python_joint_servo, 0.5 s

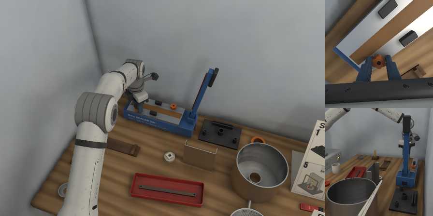R joints -6 49 71 0 59 45, 722 72 95, 0 0 -100, -63 -78 0, 27. Torso joints 452. Camera -16 -270 1062, 61 19 -77, 29 -96 -1
arm.servo_j([-0.108, 0.861, 1.243, 0.000, 1.038, 0.789])
arm.gripper.move(0.027)
torso.move(0.452)

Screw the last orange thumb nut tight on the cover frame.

arm.servo_j([-0.107, 0.859, 1.249, 0.002, 1.034, 1.842])
arm.gripper.move(0.000)
